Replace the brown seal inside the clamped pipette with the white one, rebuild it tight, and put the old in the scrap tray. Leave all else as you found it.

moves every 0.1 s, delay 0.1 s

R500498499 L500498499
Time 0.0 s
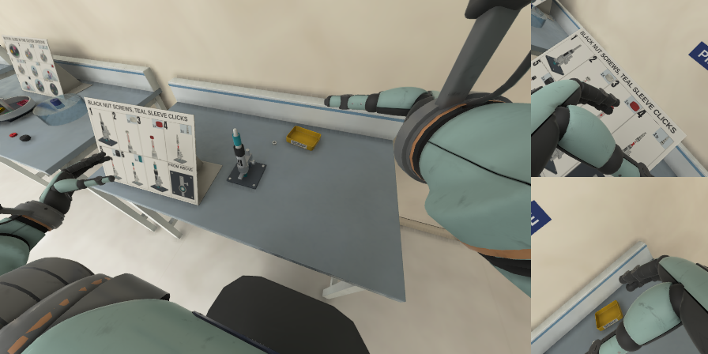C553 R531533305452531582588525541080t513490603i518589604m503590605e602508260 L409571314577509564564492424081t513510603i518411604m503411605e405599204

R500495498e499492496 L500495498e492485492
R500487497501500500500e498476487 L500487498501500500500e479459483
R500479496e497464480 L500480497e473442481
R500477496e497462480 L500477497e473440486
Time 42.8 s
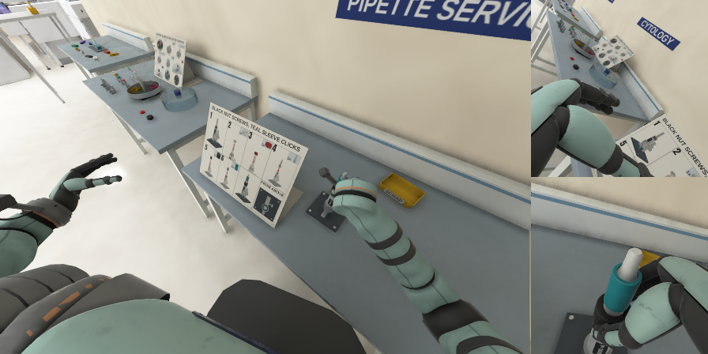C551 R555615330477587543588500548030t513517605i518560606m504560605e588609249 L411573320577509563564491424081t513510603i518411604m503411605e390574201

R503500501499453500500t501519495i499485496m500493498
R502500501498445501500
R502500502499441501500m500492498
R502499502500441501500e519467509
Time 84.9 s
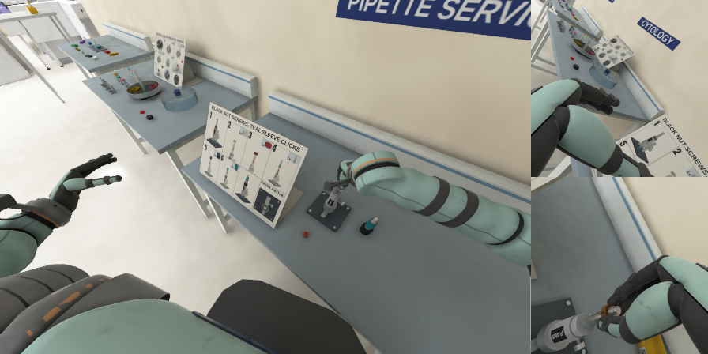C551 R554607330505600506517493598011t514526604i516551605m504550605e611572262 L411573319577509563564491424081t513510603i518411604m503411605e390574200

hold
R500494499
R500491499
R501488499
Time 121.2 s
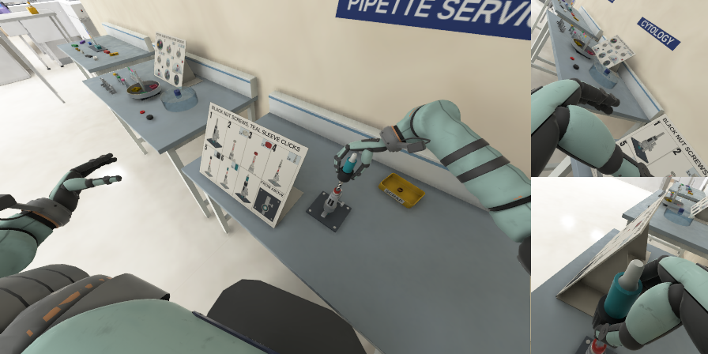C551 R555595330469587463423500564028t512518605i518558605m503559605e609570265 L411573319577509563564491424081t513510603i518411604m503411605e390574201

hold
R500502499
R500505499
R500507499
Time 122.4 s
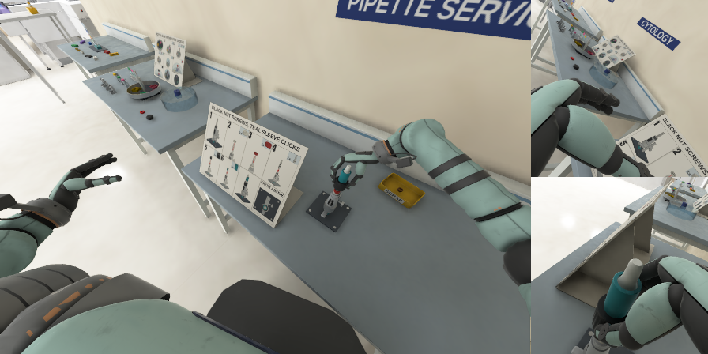C551 R555605330469587463423500564028t512518605i518558605m504559605e607576264 L411573319577509563564491424081t513510603i518411604m503411605e390574201

R500507499
R500506499
R500507499
R501507499
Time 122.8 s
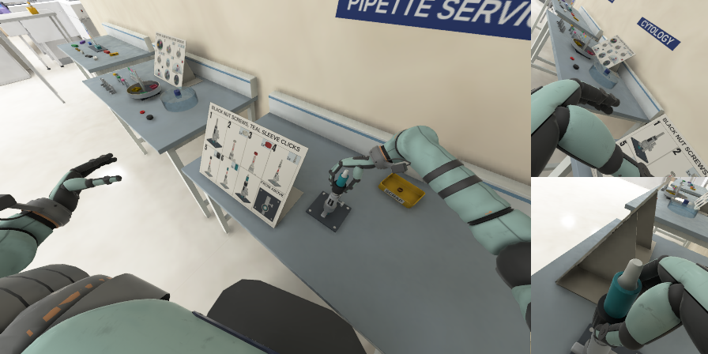C551 R554611330469587463423500564028t512518605i518558605m504559605e606578263 L411573319577509563564491424081t513510603i518411604m503411605e390574201

R501506499
R500506499
R500506498
hold
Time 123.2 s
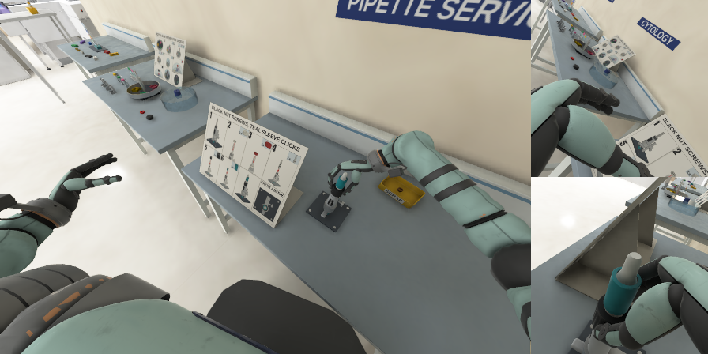C551 R555614330469587463423500564028t512518605i518558605m504559605e605580263 L411573319577509563564491424081t513510603i518411604m503411605e390574201

hold
hold
R501499498500502500500
R502499498500505500500
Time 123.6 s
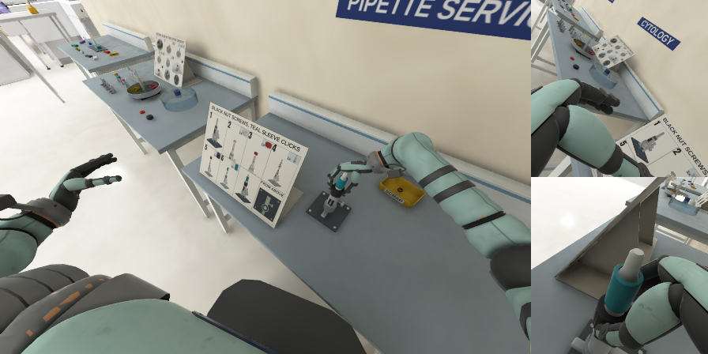C551 R555615330469587463423500564028t512518605i518558605m504559605e605581263 L411573319577509563564491424081t513510603i518411604m503411605e390574201

R502499498500510500500
R502499498500515500500t503516496
R502499497500524500500
R503500497500534500500
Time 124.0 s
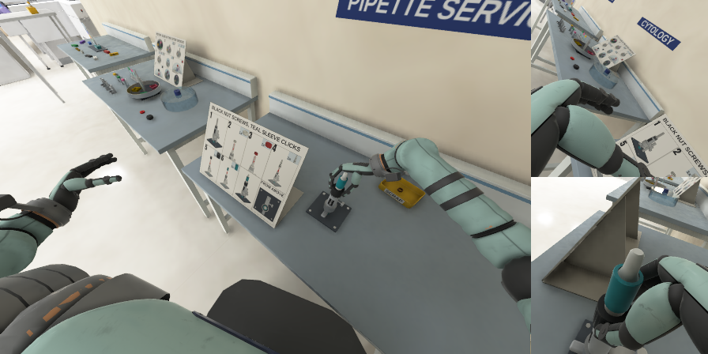C551 R555615330463588469437500577028t513518605i518558605m504559605e608582259 L411573319577509563564491424081t513510603i518411604m503411605e390574201

R503501495500546499500e520508465
R502501494500554500500e513512467
R500500493501557501500e500521477
R499500494501558501500e483532491
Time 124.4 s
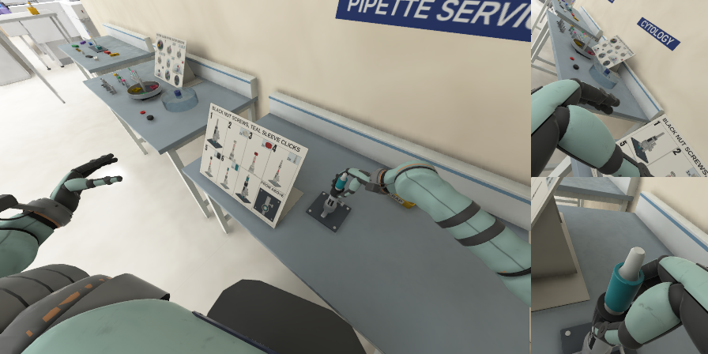C550 R555615330453588500502501600028t514519604i519559605m504560605e616586246 L411573320577509563564491424081t513510603i518411604m503411605e390575201

R498500495501560501500t500514496i498488497m500491497
R498499496501559500500
R498499497501550500500
R498498497500538500500t500511498i500492498m500494499e438533509
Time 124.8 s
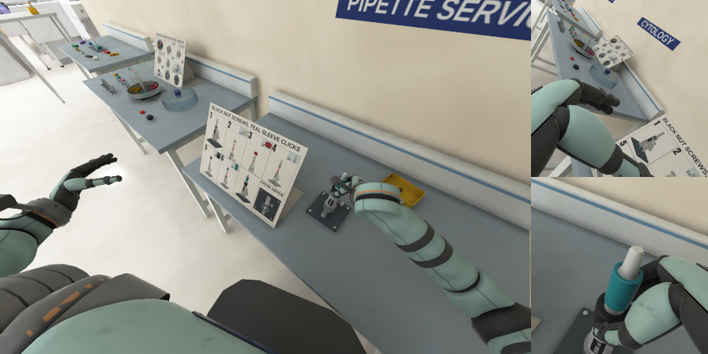C551 R555615330469587538577500564028t514519604i518559605m504559605e602601247 L411573319577509563564491424081t513510603i518411604m503411605e390574201

R499499497500525500500t500504500i500498500m500498500e446526502
R499499497500514500500t501500500i501501500m500501500e462517498
R500498498500502500500t501500500i500502500m500502500
R501498499500492500500t501499500i500502500m500502500
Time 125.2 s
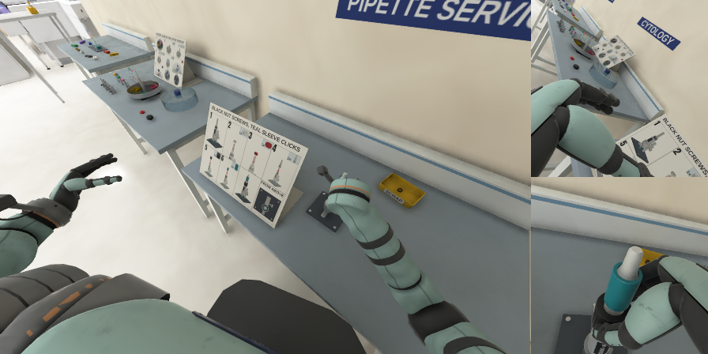C551 R555615330482587545593500537030t514517605i518561605m504561605e581612249 L411573319577509563564491424081t513510603i518411604m503411605e390574201

R502498500500479500500t500498500i500502500m500502500
R502498500500467500500t500494500i500505500m500505500
R503499501499454500500t499494500i500506500m500506500
R503500501499445500500
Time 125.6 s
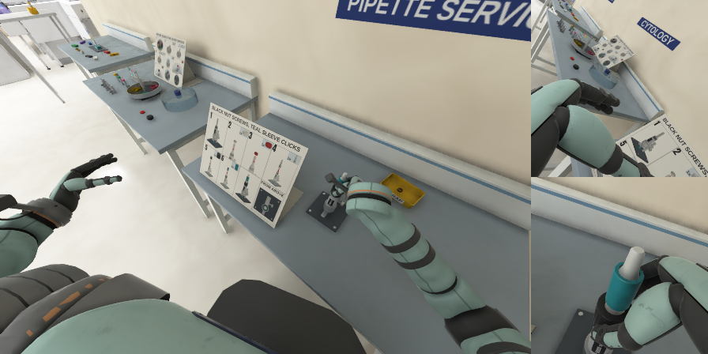C551 R555615330470587538579500562035t514515605i518563605m503563605e594607247 L411573320577509563564491424081t513510603i518411604m503411605e390574201

R503499501500441501500
R503497503500441501500t499499500
R503496504500442501500e511469518
R501495505500442502500e492481531
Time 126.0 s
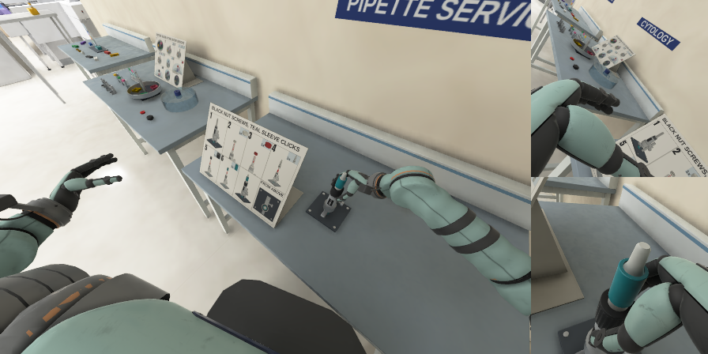C551 R554616330453588501505501600044t514511605i518568605m503568605e614589245 L411573320577509563564492424081t513510603i518411604m503411605e389575201

R498496505500441502500e477486544
R497496504501442502500e466483552
R497496502501449502500
R497496500500457501500t500503500i499497500m500497500
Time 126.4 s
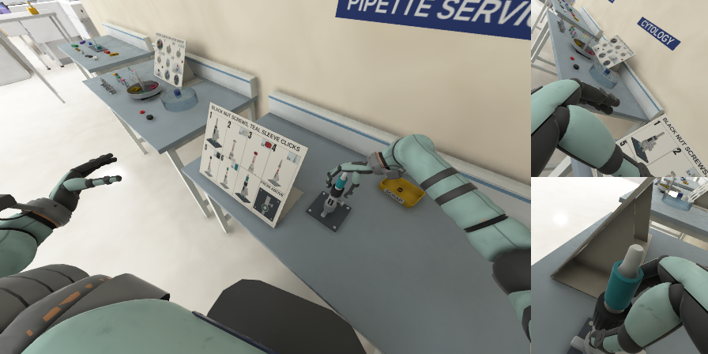C551 R555615330468588464426501568045t513510605i518568605m503568605e606582262 L411573319577509563564491424081t513510603i518411604m503411605e389574201

R498497499500468499500t500505500i499495500m500495500
R498498498501478499500t500505500m500495500
R499498498500487499500t500505500i500495500m500495500
R501498499500493499500t500505500i500495500m500495500
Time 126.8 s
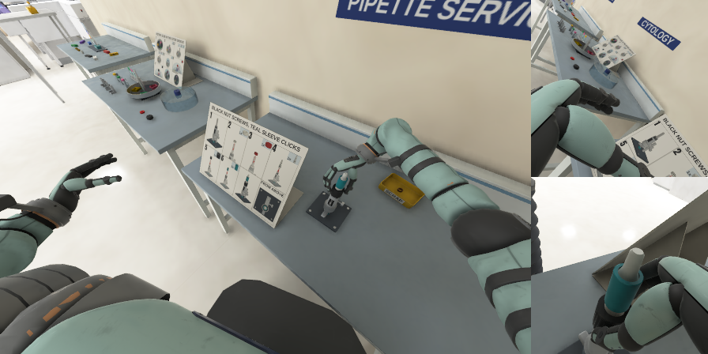C551 R555615330489588453402499521036t513515605i517564605m504563605e592574276 L411573319577509563564491424081t513510603i518411604m503411605e390574201

R501499499500499500500i500495500m500495500
R501499499500504500500t500505500i500495500m500497500
R502499499500511500500t500503499i500498499m500499499
R502499498500518500500t500510498i500495499m500497499
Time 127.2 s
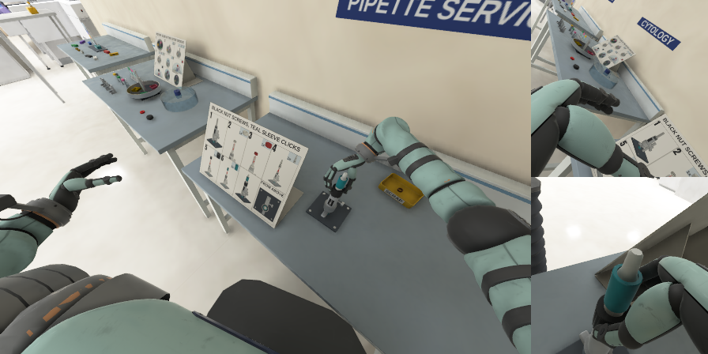C551 R555615330490587453402500520030t513517605i517560606m504560606e590573277 L411573319577509563564491424081t513510603i518411604m503411605e390574201

R503499498500527500500t501516496i500491498m500495498
R503499497500537500500t501517496i500490498m500494498
R503499497500547500500t501517496i499489497m500493498
R504500496500555500500i499489497
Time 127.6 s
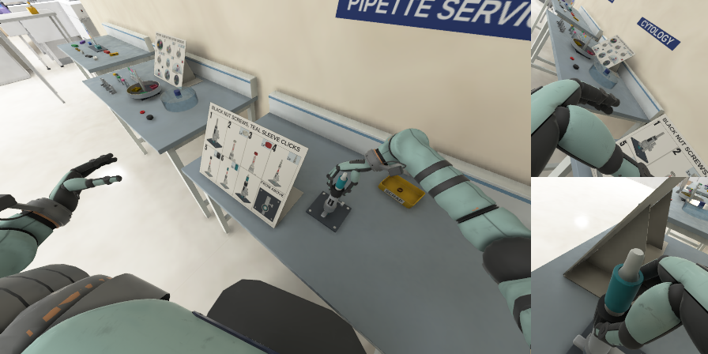C551 R555615330473588460418501557028t513519604i518559605m504560605e603579266 L411573319577509563564491424081t513510603i518411604m503411605e390574201

R504500495501559500500m500493498e532511452
R502500495501559500500e519511462
R500500494500558501500e503519475
R500500495501558501500e486530489
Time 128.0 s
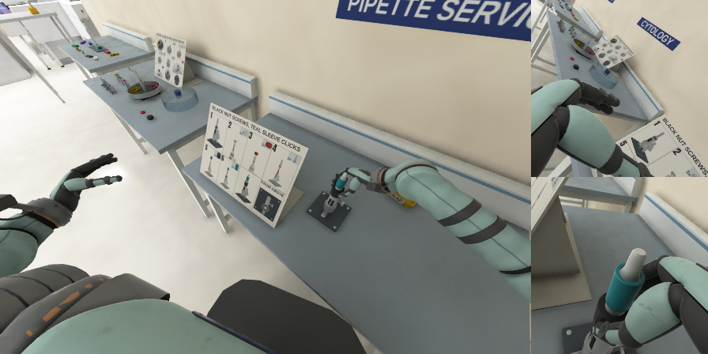C551 R555615330453588499499501600027t513520604i518560605m503561605e616585247 L411573320577509563564491424081t513510603i518411604m503411605e390575201

R499500495501559501500
R499499496501559500500
R499499497501551500500
R498498497501541499500t500512497i499491498m500494499e436537510
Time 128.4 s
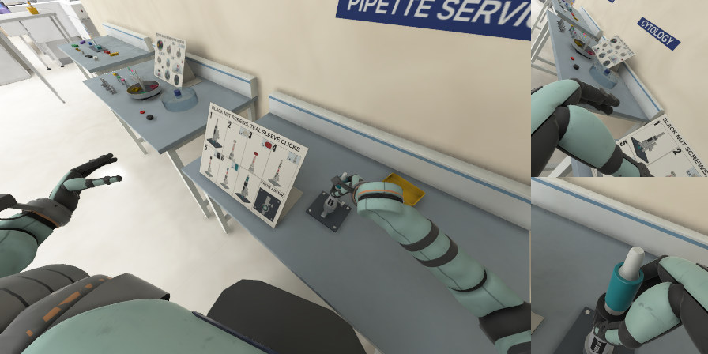C551 R555615330467587536575501566027t514520605i518560605m503560605e604599247 L411573319577509563564491424081t513510603i518411604m503411605e390574201

R499498497500527499500t500504499i500497499m500498499e442530503
R500499498499515499500t501500500i500501500m500501500e459519499
R501499498500504499500t501499500i500502500m500502500
R501499498500493500500t500499500i500503500m500503500
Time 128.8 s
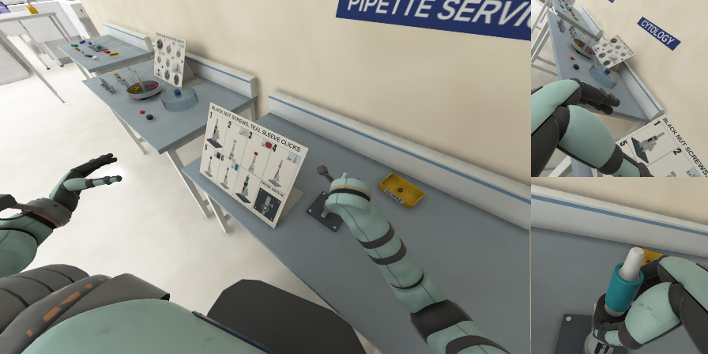C551 R555615330482587545593500537030t514518605i518561605m503561605e582612249 L411573319577509563564491424081t513510603i518411604m503411605e390574201

R502499499500479500500t500498500i500503500m500503500
R503499500500467500500t500494500i500505500m500505500
R503500501499454500500t499493500i500505500m500505500
R503500502499445500500
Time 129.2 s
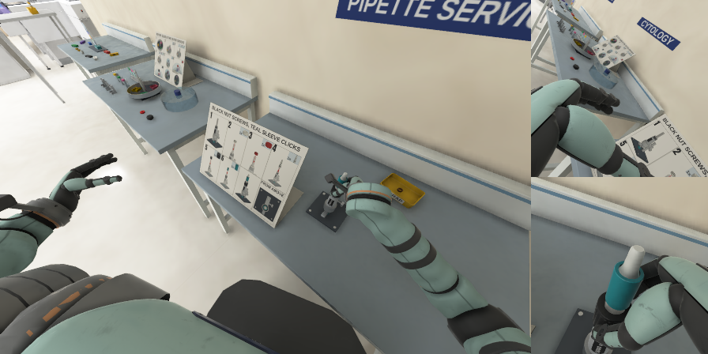C551 R555615330470587538579500562035t514516605i518564605m503564605e595606247 L411573319577509563564491424081t513510603i518411604m503411605e390574201

R503498502499441501500
R502497502500440501500
R502496504501441501500e511469517
R502496505500442502500e492482531
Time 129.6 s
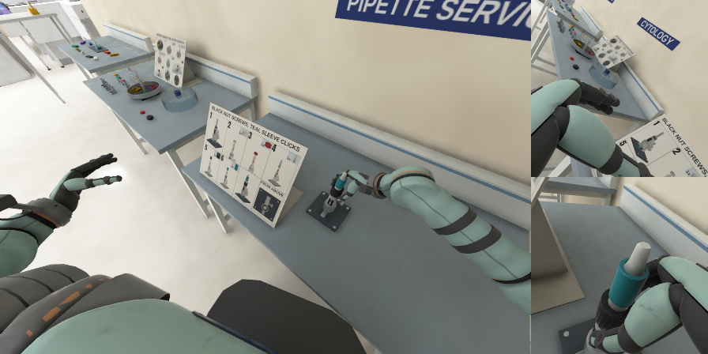C551 R554616330453588496494501600045t513511605i518568605m503568605e615588245 L411573320577509563564492424081t513510603i518411604m503411605e389575201

R500495505500442502500e476487543
R497496504501443502500
R496496502501449501500
R496497500500457500500t499504500i500497500m500497500
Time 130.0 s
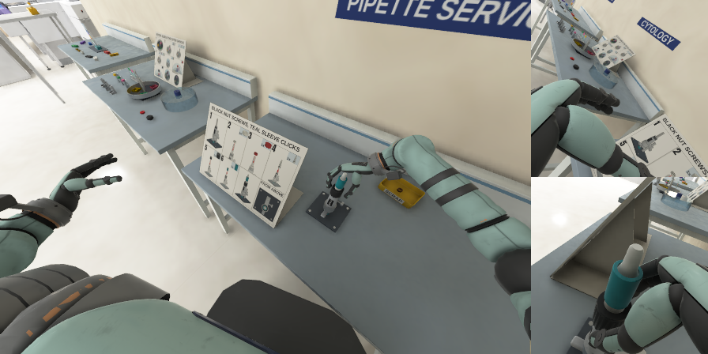C551 R555615330470587462421500561045t513510605i518568605m503568605e606581262 L411573320577509563564491424081t513510603i518411604m503411605e390574201

R497497499500468500500t499507500i500495500m500495500
R499498499500478499500m500495500
R500499498500486499500t500505500i500495500m500495500
R500498498500492499500t500505500i500495500m500495500
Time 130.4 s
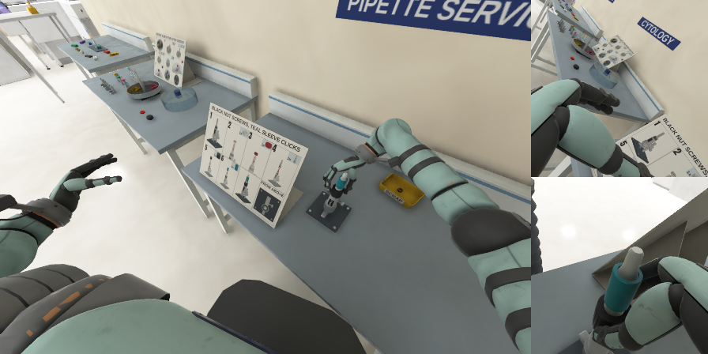C551 R555615330489587453402499521035t512516605i518563605m503564605e592574276 L411573319577509563564491424081t513510603i518411604m503411605e390574201

Ri500495500m500495500
Rt500500499i500495500m500494500
Rt500504499i500498499m500498499
R501499499t501510498i499495499m500497499
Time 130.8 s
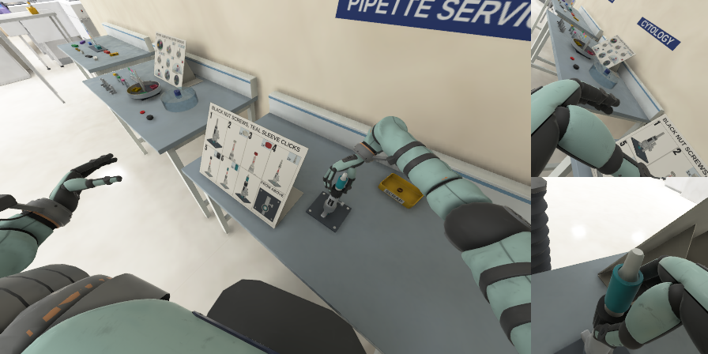C551 R555615330492587452401500517030t512517605i518560606m503560606e589572278 L411573319577509563564491424081t513510603i518411604m503411605e390574201

Rt502517496i499492498m501496498
Rt501518496i499490498m501495498
Rm500494498
R500499499500502500500i500489497m500493498
R501498499500505500500
